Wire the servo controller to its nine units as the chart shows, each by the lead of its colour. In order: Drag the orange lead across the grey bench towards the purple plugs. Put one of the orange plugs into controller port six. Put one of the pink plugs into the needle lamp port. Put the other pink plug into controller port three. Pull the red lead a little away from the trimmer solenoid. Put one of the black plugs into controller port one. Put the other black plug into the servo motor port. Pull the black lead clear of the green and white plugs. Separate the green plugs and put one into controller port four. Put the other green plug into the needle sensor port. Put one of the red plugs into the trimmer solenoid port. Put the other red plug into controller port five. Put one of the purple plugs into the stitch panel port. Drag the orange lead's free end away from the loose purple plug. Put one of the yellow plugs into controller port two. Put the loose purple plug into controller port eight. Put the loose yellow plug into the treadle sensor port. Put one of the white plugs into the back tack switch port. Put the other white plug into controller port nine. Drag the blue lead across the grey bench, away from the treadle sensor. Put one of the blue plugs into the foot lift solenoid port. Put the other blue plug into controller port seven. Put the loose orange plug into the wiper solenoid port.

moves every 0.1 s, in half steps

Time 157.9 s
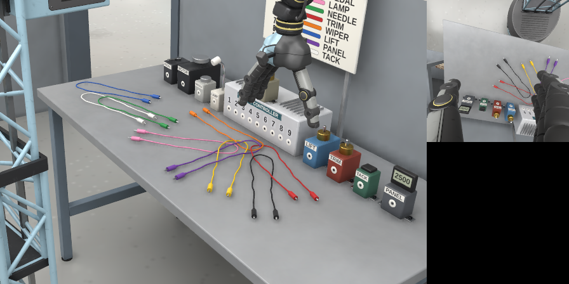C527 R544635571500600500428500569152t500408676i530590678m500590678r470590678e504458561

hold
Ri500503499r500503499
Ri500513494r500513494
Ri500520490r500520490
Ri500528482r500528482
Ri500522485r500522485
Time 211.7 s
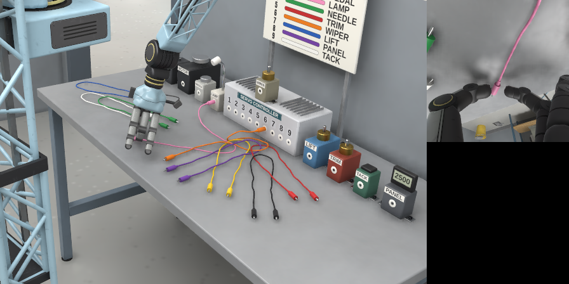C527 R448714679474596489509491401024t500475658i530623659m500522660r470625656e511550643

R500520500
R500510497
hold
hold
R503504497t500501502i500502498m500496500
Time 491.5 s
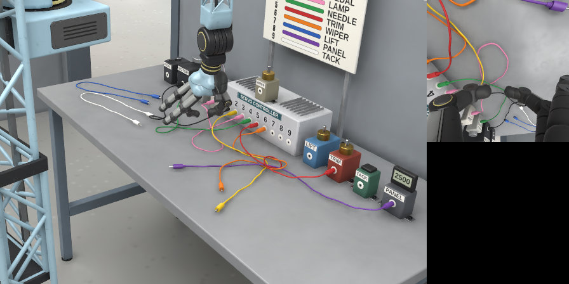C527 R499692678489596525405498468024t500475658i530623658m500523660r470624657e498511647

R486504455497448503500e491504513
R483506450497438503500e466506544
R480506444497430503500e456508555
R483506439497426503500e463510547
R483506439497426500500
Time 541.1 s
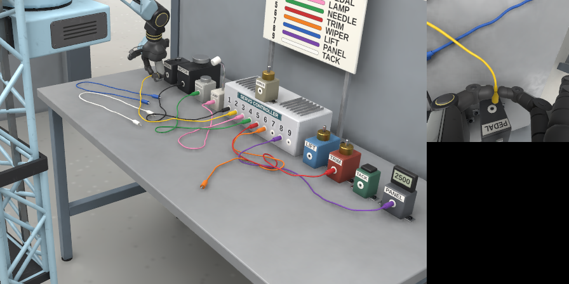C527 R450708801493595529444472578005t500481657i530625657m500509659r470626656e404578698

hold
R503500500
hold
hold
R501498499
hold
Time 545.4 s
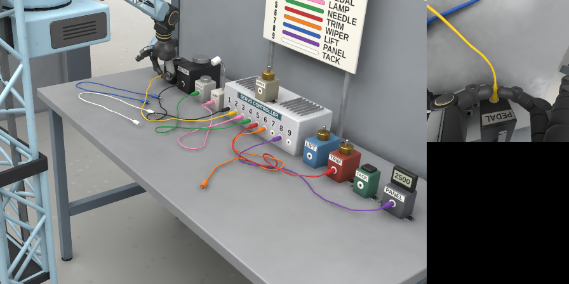C527 R459709806493596526441476577006t500479658i530625657m500508658r470626656e421590694

R500498500t500503499m500495497r500501499
R499498499t500499500m500501500r500501500
R499496499
R496484496t500498500m500501500
R487466491m500501500r500500501
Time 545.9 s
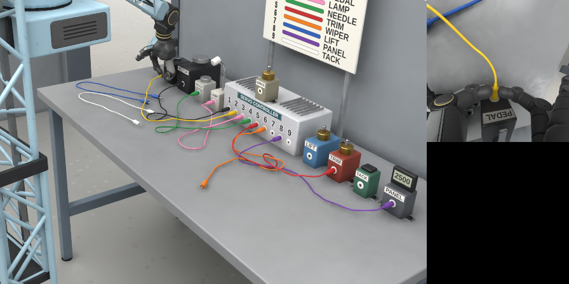C527 R458708805493596526441475577008t500478658i530625657m500509659r470625656e418587695

R474448482t500497500m500505500r500501500
R463436472499500499500t500495500m500511501r500499501
R461442460497504497500m500511501
R469460442498514496500t500498500
R474476428498522496500m500504500
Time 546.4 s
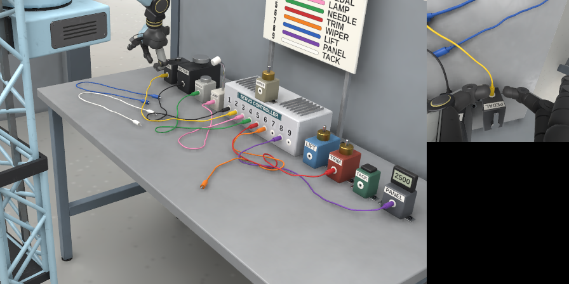C527 R450695797495596527443475579023t500474658i530625657m500520660r470625657e396565699

R477484412497530495500t500502500m500502500
R483490399495538493500
R487496389494544492500
R491500387494546492500
R493502389494546492500
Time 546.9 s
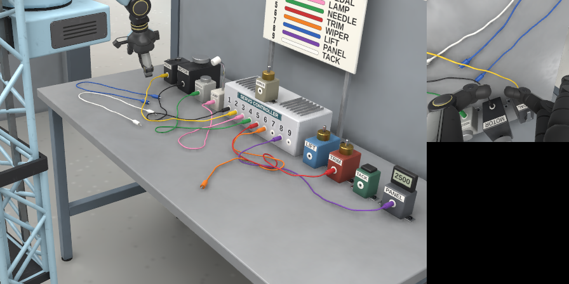C527 R446693771509597524471479594023t500475657i530625657m500522660r470625657e374550695

R494504390493546493500
R495504388493546493500
R497506390493546493500
R497506390493546493500
R497508390491546495500e438514474
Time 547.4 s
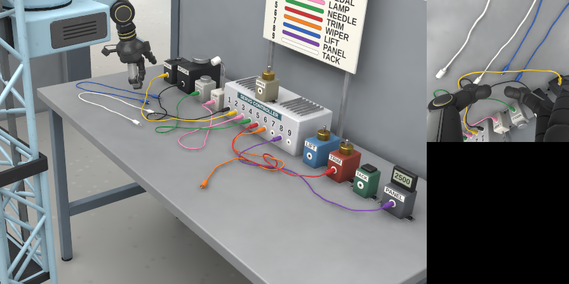C527 R444694742522597513511484598023t500476657i530625657m500522660r470625657e357547689

R497510390490546496500e442522475
R496512391490544496500e451520477
R498518404491540495500e468522485
R498528418491534498500e475526489
R500532446493522499500
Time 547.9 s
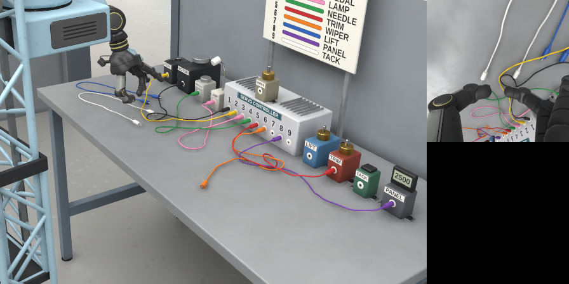C527 R443698716527596497545490589023t500476657i530625657m500522660r470625657e347551685

R500532473496510499500
R501522493499504499500
hold
R500502500
hold
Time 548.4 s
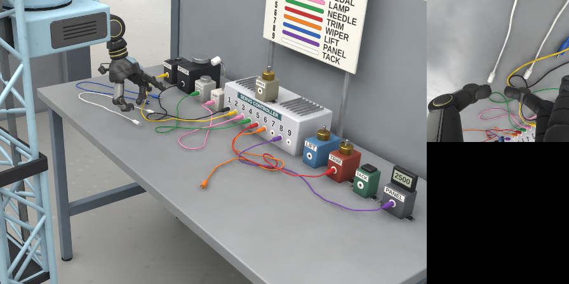C527 R443702712528596494550491586023t500476657i530625657m500522660r470625657e347555684

hold
hold
R500510497
R498522493499502501500
R498538490
R498544490501504501500
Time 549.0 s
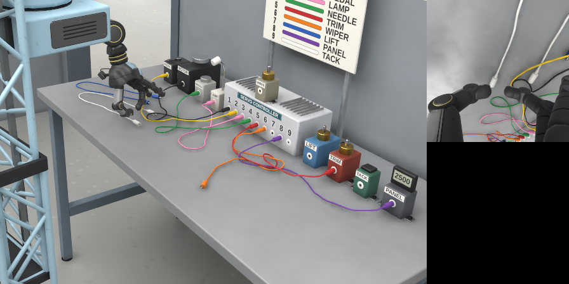C527 R443708711527596493551492586023t500476657i530625657m500522660r470625657e348559685

R498546493
R498542496
R500532497500500500500
R500520500
hold
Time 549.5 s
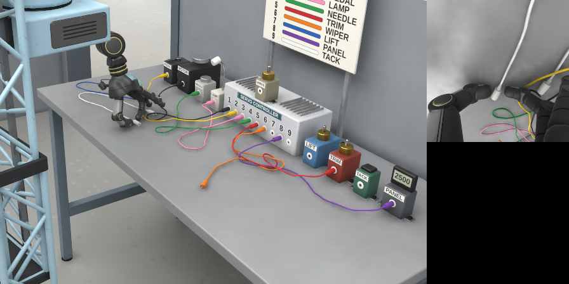C527 R443716710527596493552492585023t500476657i530625657m500522660r470625657e350565686

R500506500
hold
Rt500499502
Rt500500502m500499500
R500502500t500503502m500495501
Rm500495500
Rt500504501m500495500
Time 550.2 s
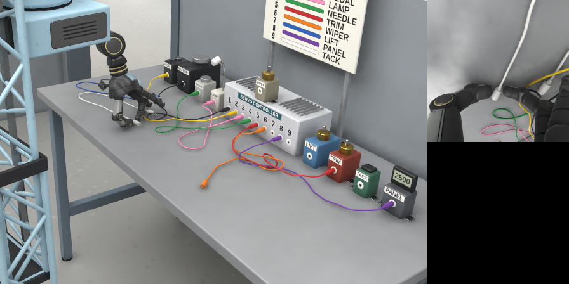C527 R442716710527596493552492585017t500478657i530625657m500519660r470625657e350565686

R501506501t500503501m500495500
R501508501t500503501m500495500
Rm500495500
Rt500497501m500499499
Rt500503499i500497502m500491495r500497503
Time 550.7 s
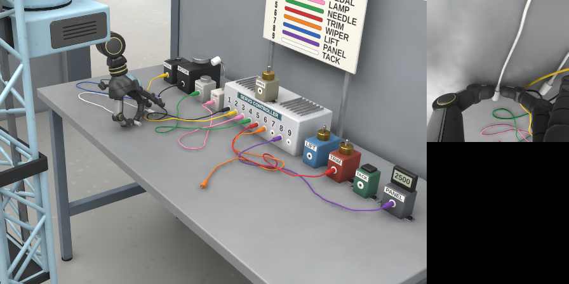C527 R442716710527596493552492585009t500481657i530625657m500514660r470625657e350565686

Rt500508495i500494505m500483489r500493506
Rt500513493i500493506m500478485
R500504500i500492506m500480487r500492506
Rt500514493i500492506m500479487r500492506
Rt500515493i500492506r500492506
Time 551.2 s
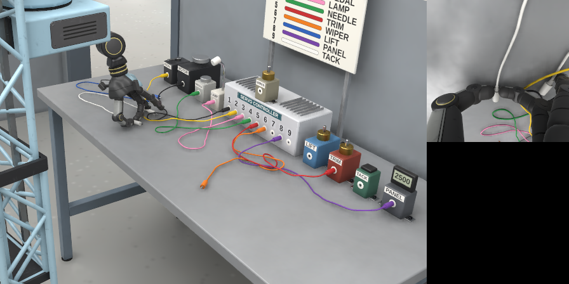C527 R443716710527596493552492585006t500482656i530615664m500511658r470616664e350565686

Ri500492505m500477486r500492505
Ri500502498r500503497
Ri500513489r500513490
Rr500514490
Ri500512490r500510492
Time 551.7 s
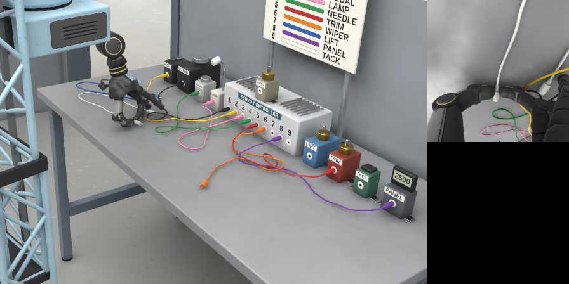C527 R443716710527596494552491585006t500482656i530623658m500512659r470621660e350565686

Ri500505496r500505495
Ri500501500r500503497
Rr500505495
hold
hold
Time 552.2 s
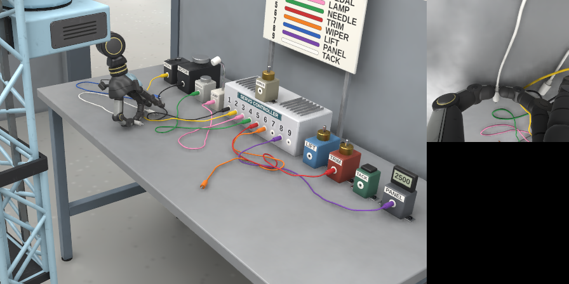C527 R443716710527596493552492585006t500483656i530625656m500512659r470623658e350565686

hold
hold
Re516486509
R501506499e536472519
Re542462522
Re544468520
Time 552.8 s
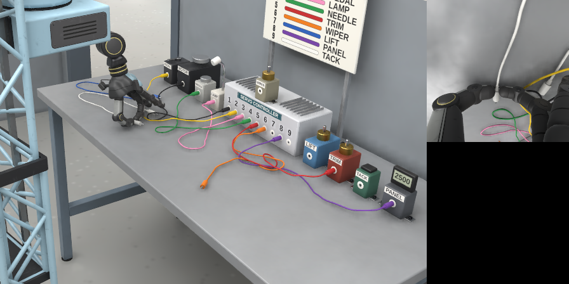C527 R442716710527596493552492585006t500483656i530625657m500512659r470623658e356560689

Re544470520
R501502499
R501488499
R501468496e519458506
R505438480500498500500e527420506
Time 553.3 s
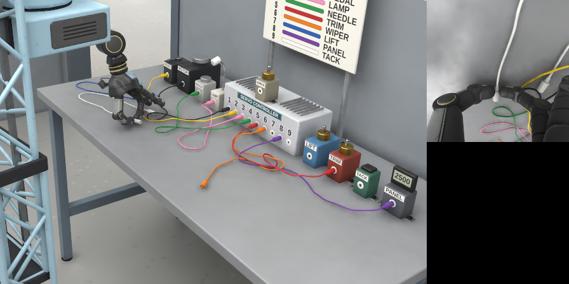C527 R442713710527596493551492585006t500483657i530625657m500511660r470623658e362552691

R511420461500496500500e528400501
R512440454500496500500
R508470461500496500500
R509492463
R509492463500498500500e567458509
